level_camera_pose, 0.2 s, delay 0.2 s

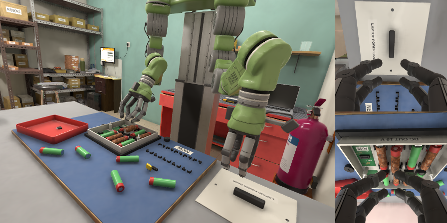R -137 227 640, -36 83 -43, 80 3 -60, 13, tips 19 -16 146, 18 13 146, -18 14 146, -18 -14 146. L 191 225 366, 0 100 0, -61 0 -79, 31, tips 19 24 147, 18 -24 147, -18 -24 146, -18 24 146. Base. Camera 314, 2 28 96, 100 -9 0
R466557410464583457580503440013t500500500i500500500m500500500r500500500 L548556341500600500439500421031t500500500i500500500m500500500r500500500 B500500500

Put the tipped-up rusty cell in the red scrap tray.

R467557409466584457580502440019t500498501i500504501m500504501r500496501
